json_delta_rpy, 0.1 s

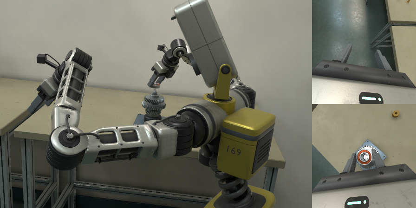R 474 -266 197, 55 -6 -83, -10 -99 0, 45. L 475 336 236, 63 17 -76, 26 -97 0, 70. Base. Camera -421 1019 635, 53 -78 -32, -81 -58 8

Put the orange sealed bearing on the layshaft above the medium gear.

{"right": {"position": {"x": -0.1, "y": -0.6, "z": -4.3}, "grip": 0.32}}
